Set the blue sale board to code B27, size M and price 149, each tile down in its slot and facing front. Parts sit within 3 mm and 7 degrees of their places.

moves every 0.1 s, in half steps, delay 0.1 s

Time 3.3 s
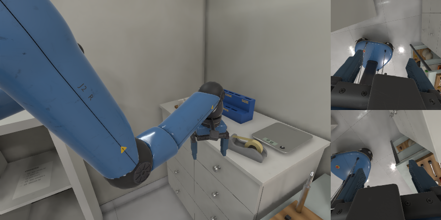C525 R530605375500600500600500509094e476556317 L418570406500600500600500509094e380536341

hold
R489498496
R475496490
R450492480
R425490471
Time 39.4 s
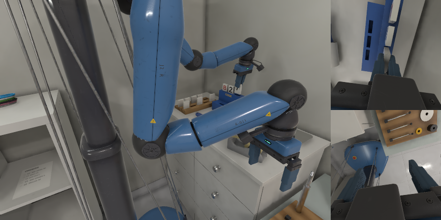C525 R563597343500600500535500406094e486559340 L599583496491598518589500545011e528535461

hold
L501504502
L501506502
L500508500
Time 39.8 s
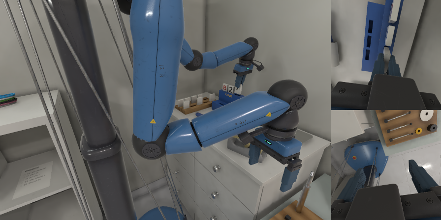C525 R564597343500600500535500406094e486559340 L599584496491598518589500545011e528535461

L499510498
L499510498
L500510500
L500510500
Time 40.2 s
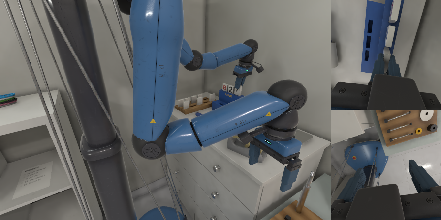C525 R563597343500600500535500406094e486559340 L599586496491598518589500545011e528535461

L500510500
L500510500
L500510500
L499510498
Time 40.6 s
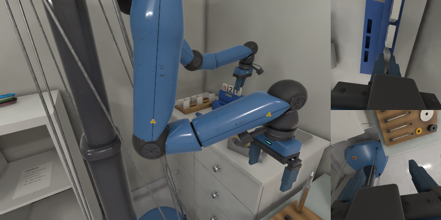C525 R563597343500600500535500406094e486559340 L599588496491598518589500545011e528535461

hold
hold
hold
L498500501500498500514
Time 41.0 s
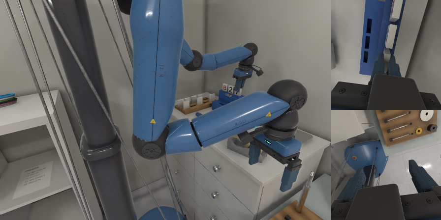C525 R563597343500600500535500406094e486559340 L599590496491598518589500545011e528535461

hold
hold
hold
hold
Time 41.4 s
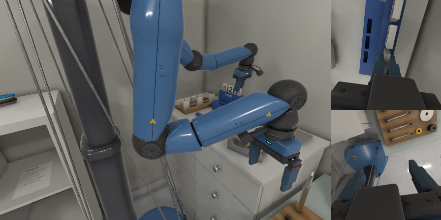C525 R563597343500600500535500406094e486559340 L599590496491598518589500546023e528535461

hold
L500490500
L502474499
L497452502
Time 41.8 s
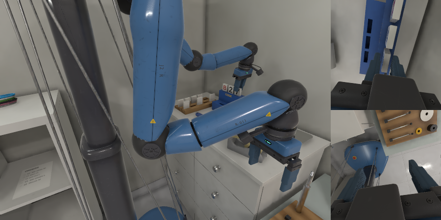C525 R563597343500600500535500406094e486559340 L599587496491598518589500546025e528535461

L486426505500502500500
L471430512500508500513
L458460517497520500500
L443494524494534499500
